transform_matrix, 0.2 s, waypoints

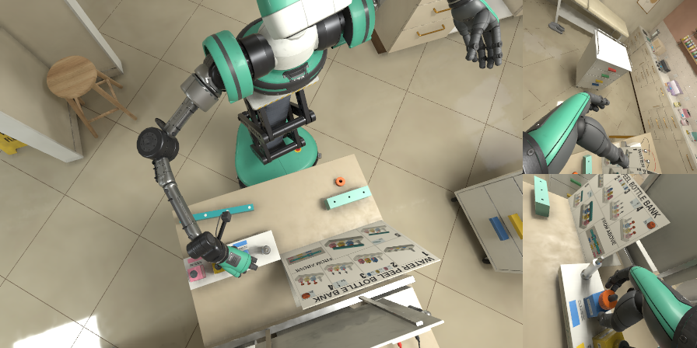R 526 -412 122, 0 0 -100, 81 59 0, 47, tips 15 16 124, 24 77 126, 7 78 126, -10 40 63, -22 40 57. L 383 315 545, 86 -39 -34, -22 -87 44, 96, tips 15 12 123, 21 -106 124, 4 -106 125, -13 -107 122, -28 -104 102. Base. Camera 543 -349 1110, -24 12 -96, 45 89 0
right matrix: -0.589 0.808 -0.002 0.526 0.808 0.589 0.001 -0.412 0.002 -0.001 -1.000 0.122; gripper: 0.047; thumb: 0.015 0.016 0.124; index: 0.024 0.077 0.126; middle: 0.007 0.078 0.126; ring: -0.010 0.040 0.063; little: -0.022 0.040 0.057
left matrix: 0.465 -0.221 0.857 0.383 0.301 -0.871 -0.388 0.315 0.833 0.438 -0.339 0.545; gripper: 0.096; thumb: 0.015 0.012 0.123; index: 0.021 -0.106 0.124; middle: 0.004 -0.106 0.125; ring: -0.013 -0.107 0.122; little: -0.028 -0.104 0.102
base: 0.000 0.000 0.000

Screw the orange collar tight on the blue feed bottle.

right matrix: -0.896 0.444 -0.002 0.528 0.444 0.896 -0.002 -0.412 0.001 -0.002 -1.000 0.122; thumb: 0.015 0.015 0.124; ring: -0.010 0.040 0.064; little: -0.022 0.040 0.059
left matrix: 0.466 -0.220 0.857 0.384 0.301 -0.872 -0.387 0.315 0.832 0.438 -0.340 0.545
